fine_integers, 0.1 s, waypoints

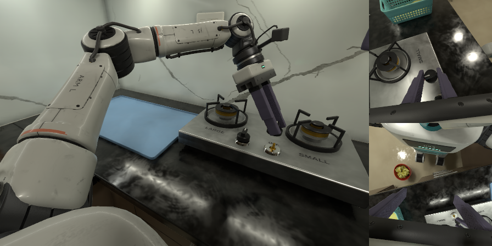R 304 26 353, 0 0 -100, 0 100 0, 128. L 530 229 142, 11 -55 -83, -98 -19 0, 34. Base. Head 54 29. Camera 124 73 353, 52 71 -48, 81 -59 0
30420,2634,35309,18,31400,44,12800,52965,22911,14159,20705,-17125,6398,3403,0,0,0,9379,5012

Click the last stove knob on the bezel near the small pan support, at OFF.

30372,2664,35294,23,31404,49,12800,52866,22263,12692,20451,-17216,6455,2408,5,2,2,9359,5009
